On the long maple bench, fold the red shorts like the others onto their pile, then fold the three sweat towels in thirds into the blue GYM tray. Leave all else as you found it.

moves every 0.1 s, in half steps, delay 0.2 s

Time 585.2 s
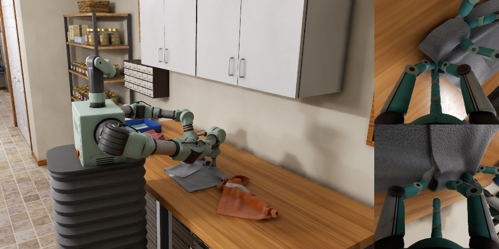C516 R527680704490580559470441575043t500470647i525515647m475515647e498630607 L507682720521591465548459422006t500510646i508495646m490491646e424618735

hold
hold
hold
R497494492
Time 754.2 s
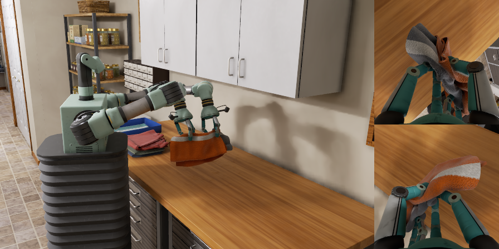C516 R498634657525591466461541582020t500477645i495499643m475510645e477568607 L530634672519591463541458419015t500529647i504494646m490495643e460590732

R498498497 Lt500496499i499504499m497497503
Lt500488495i490510492m507503497
Lt500479491i481515484m516508490
Lt500474488i476518479m521513485
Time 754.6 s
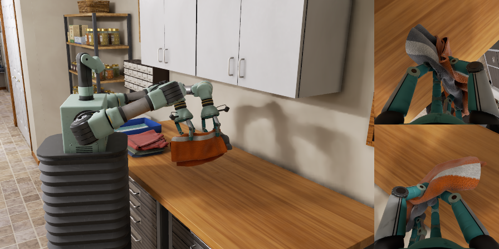C516 R498634657526591467458541581021t500478645i495499643m475510645e477568607 L530634673520591464544459420016t500530648i503494646m490494644e459590732

hold
Li478517480m519511486
R495496496 L497496495i478517480
hold
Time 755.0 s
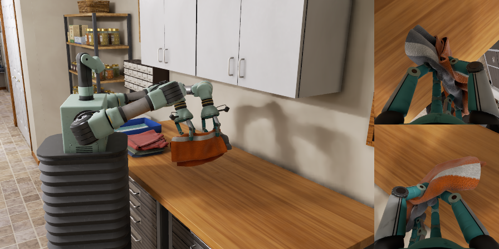C516 R498634657526591467458541581021t500478645i495499643m475510645e477568607 L530634673520591464544459420012t500528647i502495645m491496643e459590732

hold
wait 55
B499502500
B498506500
B496511500
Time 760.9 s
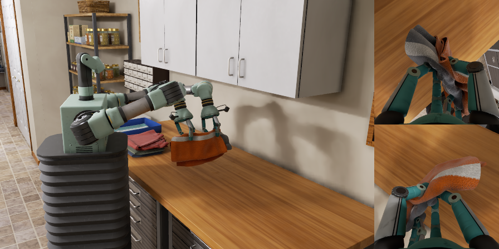C516 R498634657526591467458541581021t500478645i495499643m475510645e477568607 L530634673520591464544459420012t500528647i502495645m491496643e459590732

B493516501
B491521502
B489526502
B487531501
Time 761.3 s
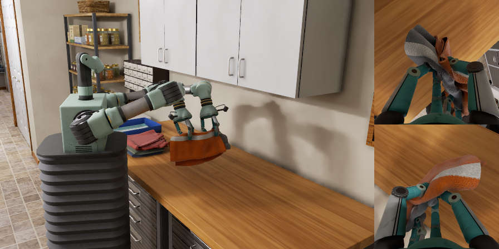C516 R497634659525591467458541581020t500478645i495499643m475510645e475568611 L529634675520591464544459420012t500528647i502495645m491496643e457590736

B485535501
B484539502
B482542503
B480546503
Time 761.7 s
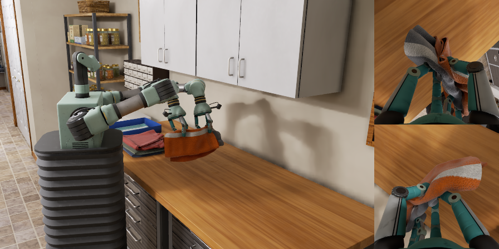C516 R489634671526591467458541581020t500478645i495499643m475510645e467568624 L521634687520591464544459420012t500528647i502495645m491496643e449590749

B479550503
B478553503
B476556503
B475559503
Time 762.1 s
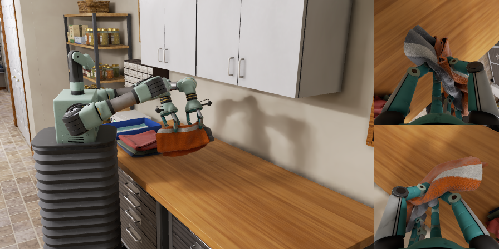C516 R477634693526591468457541581020t500478645i495499643m475510645e456568643 L509634708520591464545459421012t500528647i502495645m491496643e437590768

B475561503
B474562503
B473563503
R498498497 B473565503
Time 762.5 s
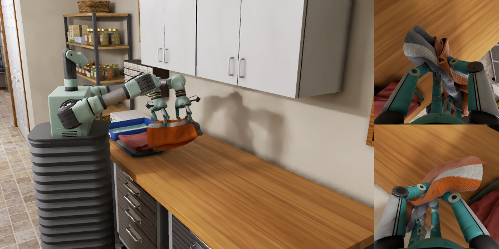C516 R462634717526591468456541580021t500478645i495499643m475510645e442568667 L493634733521591464546459421012t500528647i502495645m491496643e421590792

B473565504
B472565504
B472565504
B472566503
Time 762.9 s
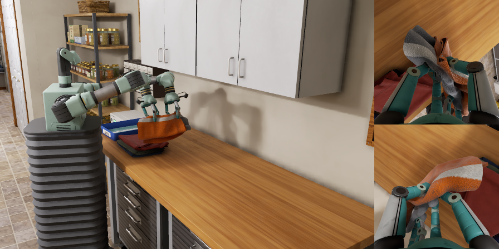C516 R447634740527591468456541580021t500478645i495499643m475510645e426568693 L479634757521591464546459422012t500528647i502495645m492496643e404590818

B473564503
B474563503
B474561504
B475559503
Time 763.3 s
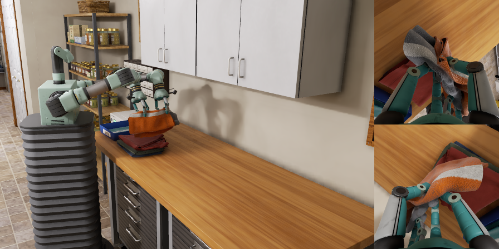C516 R430634768527591468455541579021t500478645i495499643m475510646e409568720 L461634784522591465547459422012t500528647i502495645m492496643e386590844

B476556503
B478554503
B479551503
B480548502
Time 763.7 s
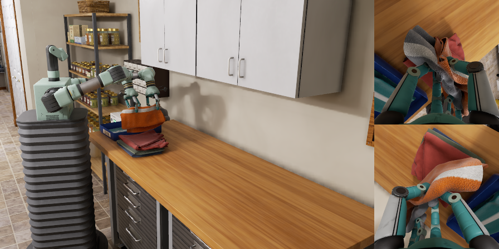C516 R412634795527591468454541579021t500478645i495499643m474510646e393568744 L443634813522591465548458423012t500528647i502495645m492495643e369590868

B481544502
B483540502
B485536502
B487531502
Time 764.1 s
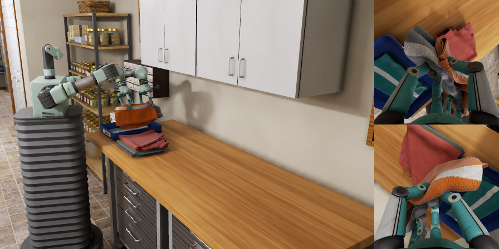C516 R399634815528591469453541578021t500478645i495499643m474510646e381568763 L429634833522591465548458423012t500528647i502495645m492495643e355590887

B489527501
B491522501
B492518501
B494512501
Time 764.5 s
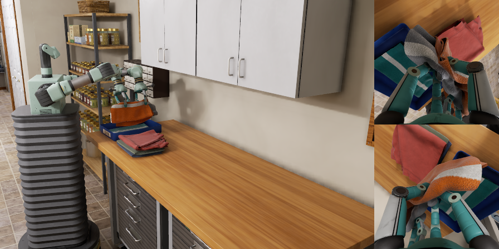C516 R390634828528591469453541578021t500478645i495499643m474510646e372568776 L420634846522591465549458423012t500528647i502495645m492495643e346590900

B497507500
hold
hold
hold
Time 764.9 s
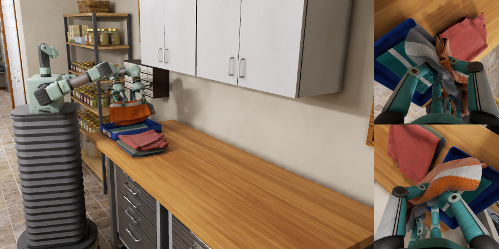C516 R386634833528591469453541578021t500478645i495499643m474510646e368568781 L417634851523591465549458423012t500528647i502495645m492495643e342590905

hold
hold
hold
R496496498
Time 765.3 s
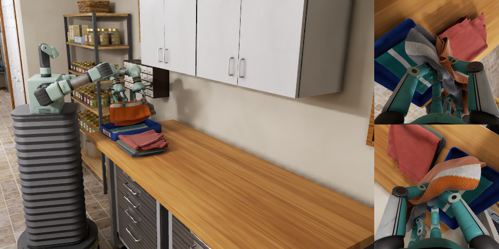C516 R386634833528591469453541578021t500478645i495499643m474510646e368568782 L417634850522591465549459423012t500528647i502495645m492495643e342590905

L498498497500500500500
L498498494
hold
hold
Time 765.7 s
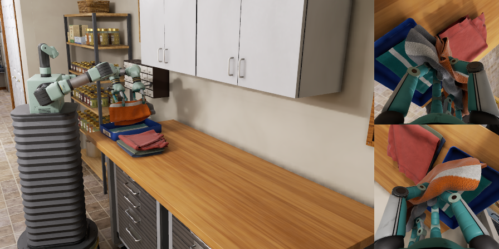C516 R386634833528591469453541578021t500478645i495499643m474510646e368568782 L417634851523591465549458423012t500528647i502495645m492495643e342590906

hold
hold
hold
hold
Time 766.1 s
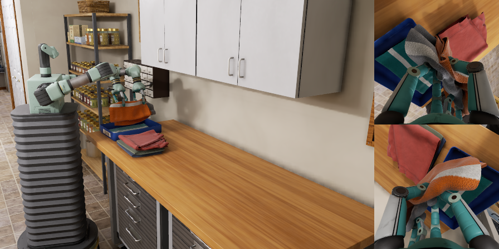C516 R386634833528591469453541578021t500478645i495499643m474510646e368568782 L417634851522591465549459423012t500528647i502495645m492495643e342590905

R498498497
hold
hold
hold
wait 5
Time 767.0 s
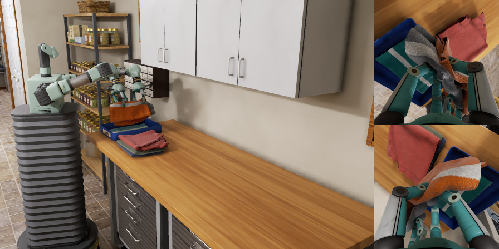C516 R386634833528591469453541578021t500478645i495499643m474510646e368568782 L417634851522591465549459423012t500528647i502495645m492495643e342590905

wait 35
R494500499 L496500501
R494506502499500498500 L493506505499498498500
R492512506496498498500 L491512509
R491516511496498498500 L489516512496498498500
R489518512496498498500 L488518514496498498500
R491520511496498498500 L488520514495498496500
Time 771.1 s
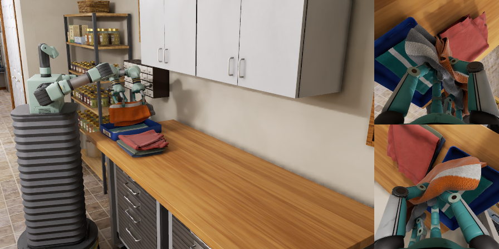C516 R386635834528590468453542578021t500478645i495499643m474510646e368569783 L416635852523591465549458423012t500528647i502495645m492495643e341591907

R491520509495498496500 L489520512
R491520509 L491520511496498498500
R490520510496498498500 L491520511496498498500
R492522510496498498500 L491520511496498498500
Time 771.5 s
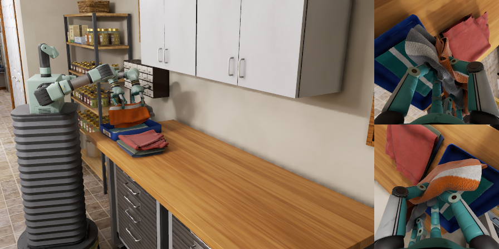C516 R384639837530589466453545576021t500478645i495499643m474510646e367571788 L414639855525589463549455425012t500528647i502495645m492496643e339595912

R491522511 L489520512496498498500
R492522510498500497500 L490522514496498498500
R492520510498498497500 L492520513495498496500
R491522509495498496500 L491520511m519510487
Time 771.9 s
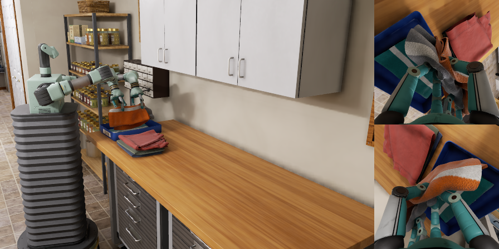C516 R383644839532588464452547574021t500478645i495499643m474509645e366574792 L413644857526588461549453426012t500528647i502495645m492496643e336599915

R491522509 L491520511496498498500
R490522510496498498500 L490520510496498498500
R491520509 L491522511496498498500
R491520509498498497500 L491520511496498498500
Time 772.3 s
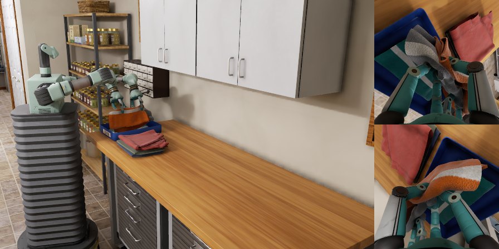C516 R382649842534586462453550572021t500478645i494499643m474509645e365577796 L412649860528587459549450428012t500528647i502495645m492496643e334602918

R490520510 L490522510
R489522508 L490522510498498497500
R490522507497500500500 L490520510498498497500
R490522507 L490520510496498498500t500476489
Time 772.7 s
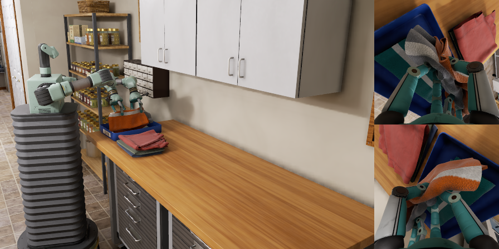C516 R381653844535585461453552571021t500478645i494499643m474509645e364580799 L410653863529586458549449429012t500528647i502495645m492496643e331606921

R490522510496498498500 L489520508
R490520510 L488522511
R490520510 L488522511
R489520508 L490520510
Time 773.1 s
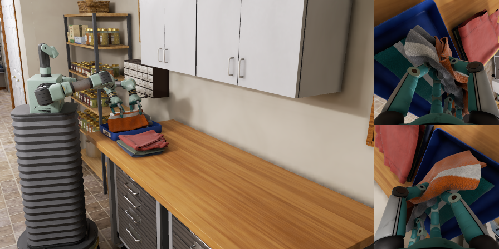C516 R379658846536584460453553570021t500478645i494499643m474509645e363584803 L409657865530585457549447430012t500528647i502495645m492496643e328609923

R489522508503500500500 L490520510500498500500
R490522510 L490520510
R490520510 L489520512
R490520510 L490518510500500500500
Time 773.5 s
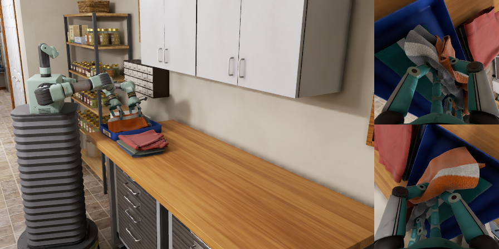C516 R377663848536584461453553570021t500478645i494499643m474509645e362587805 L407663868530585457549447431012t500528647i502495645m492496643e326612925

R490516510 L490516507
R492512506501500502500 L492512506
hold
R498500497
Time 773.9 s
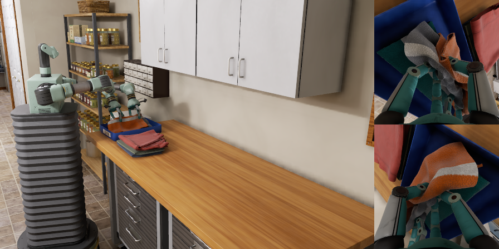C516 R376666851536585461453553570021t500478645i494499643m474509645e360591808 L406666870530585457549448430012t500528647i502495645m492496643e324614926

hold
hold
hold
hold
hold
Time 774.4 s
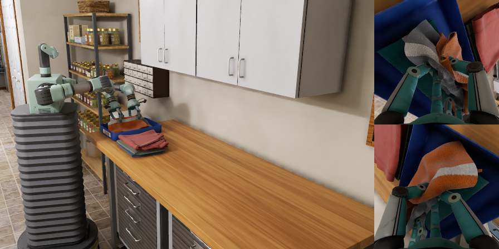C516 R376667851536585461452552571021t500478645i494499643m474509645e360592808 L405667870530585457549448430012t500528647i502495645m492496643e324615927

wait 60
R497500500 L499498498503500500500
R498502501 L498502501
R498506504503500500500 L501506504504498502500
R499508506504500502500 L500508507502498503500
R499510506505500504500 L500510507504498502500
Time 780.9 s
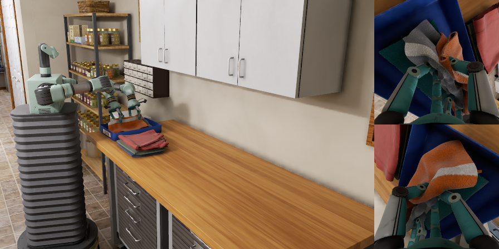C516 R376668852536585461452552571021t500478645i494499643m474509645e360592808 L405668871530586458549449429012t500528647i502495645m492496643e324614926

R499510506505500504500 L500510507504500502500
R499512506 L502510506504500502500
R499512506504500502500 L502510506504498502500
R498512504504500502500 L499510506504498502500
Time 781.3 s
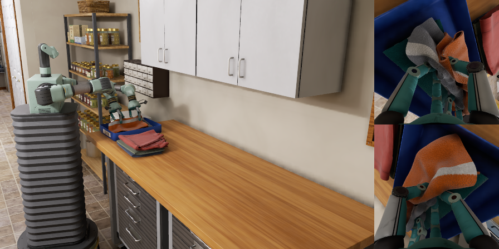C516 R376670853534587464451549572021t500478645i494499643m474509645e360594808 L406670873528588461550452428012t500528647i502495645m492496643e325614926

R497510502504502502500 L499510506505498504500
R497512502504500502500 L499512506
R497512502504500502500 L499512506504500502500
R497512502504500502500 L499514506
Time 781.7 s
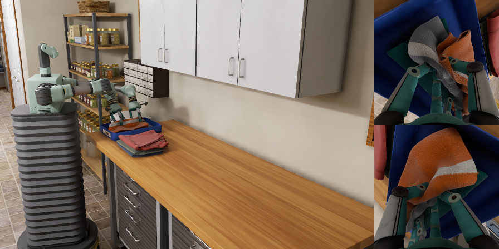C516 R376673855532588465451547573021t500478645i494499643m474509646e360597808 L406673874527589463551454428012t500528647i502495645m492496643e326615925

R497512502504500502500 L498512504504500502500
R494514502504500502500 L498512504504498502500
R496514501 L498512504504498502500
R496512501 L500510503
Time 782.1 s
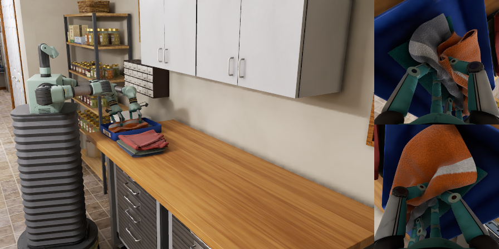C516 R376676856531589468450544574021t500478645i494499643m474509646e361599808 L406676876525590464552456426012t500527647i502495645m492495643e326615924

R494508499501500502500 L498508501
L498506501
hold
R498502497501500502500
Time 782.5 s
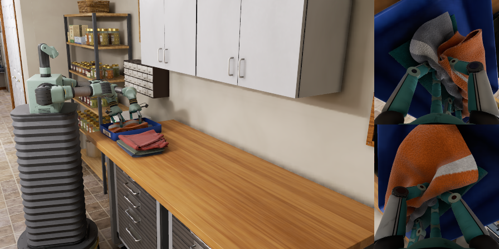C516 R375678857531590469450543575021t500478645i494499643m474509646e360601809 L406678876525590465552457426012t500527646i502494646m492495643e326616924

hold
hold
R495500496
hold
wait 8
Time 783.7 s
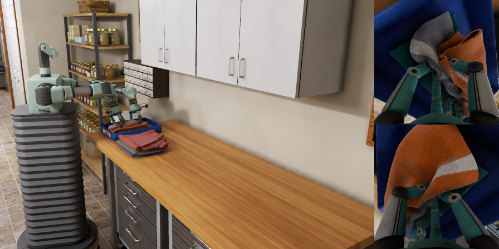C516 R375678857530590469450543575021t500478645i494500643m474510646e361601808 L406678876525590465552457426012t500527646i502494646m492495643e326616924

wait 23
R497496495502500503500 L499496498505498504500
R498490497505500504500 L499492498506498505500
R499484496509500506500i481486481 L498486497510498508500
R499480496511500509500 L498482497511500509500
R499480496514500510500 L498480494514500510500
R499480496515500511500 L499480496515500511500t500477490
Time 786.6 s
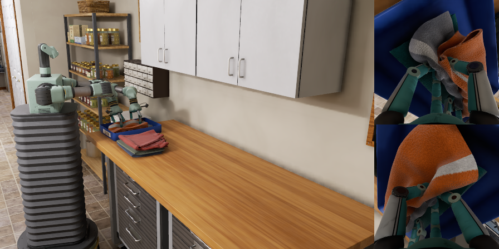C516 R375677857529591471449541576021t500478645i495500643m474510646e362601807 L406677876523592467553460425012t500527646i502494646m492495643e328614923

R499480496515500511500 L498480494518498512500
R499480496518500512500 L499480496518498512500
R499482496518500512500 L498482494518500512500
R500484493518500512500 L499484496518500512500
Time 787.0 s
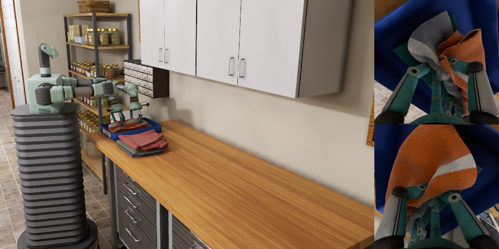C516 R376674857522595480446529579021t500478645i495500643m474510646e366600800 L406674876516596477556472422012t500527646i502494646m492495643e332609919

R498486494518500512500 L499484496519500513500
R498488494518500512500 L499486496519500513500
R499488496518500512500 L498488494518500512500
R501490494518500512500 L498488494518500512500m519512486
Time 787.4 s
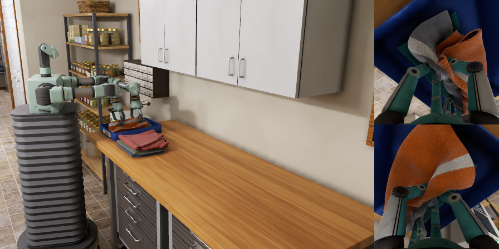C516 R376671857514599491445516582020t500478645i495500643m474510646e370601793 L406671876509599488557485419012t500526646i502494646m492494643e337604914

R501490494518500512500 L499490496518500512500
R498490494518500512500 L499490496519500513500
R498490494519500513500 L498492494519500513500
R498492494519500513500 L500490493519500513500
